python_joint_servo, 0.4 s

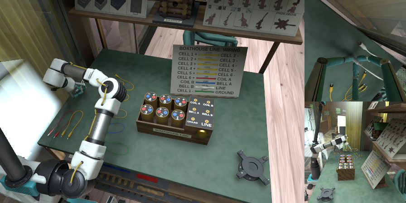R joints 129 13 -101 89 -97 79 -100, 674 83 31, 50 -2 -87, 87 -3 50, 11, tips 0 -12 199, 10 6 200, -10 6 200. Torso joints 163. Base. Camera -79 -557 992, 60 14 -78, 19 -98 -3
arm.servo_j([2.245, 0.220, -1.762, 1.558, -1.689, 1.377, -1.748])
arm.gripper.move(0.011)
arm.move_thumb(0.000, -0.012, 0.199)
arm.move_index(0.010, 0.006, 0.200)
arm.move_middle(-0.010, 0.006, 0.200)
torso.move(0.163)
base.move(0.000, 0.000, 0.000)

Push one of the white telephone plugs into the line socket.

arm.servo_j([2.252, 0.224, -1.758, 1.608, -1.685, 1.391, -1.705])
arm.gripper.move(0.000)
arm.move_thumb(0.000, -0.010, 0.198)
arm.move_index(-0.001, 0.001, 0.196)
arm.move_middle(0.001, 0.002, 0.196)
